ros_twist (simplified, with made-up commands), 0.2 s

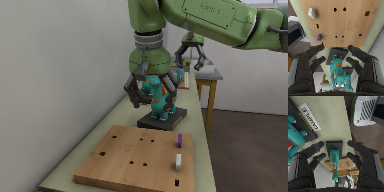R 492 -59 161, 3 29 -96, -99 10 0, 60, tips 18 -38 146, 18 38 147, -18 38 147, -18 -37 146. L 491 344 132, 5 -29 -95, 99 17 0, 60, tips 19 38 147, 18 -38 147, -18 -37 147, -18 38 147. Base. Camera 318 756 299, 41 -85 -33, -90 -44 1

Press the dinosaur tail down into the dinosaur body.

finished: true
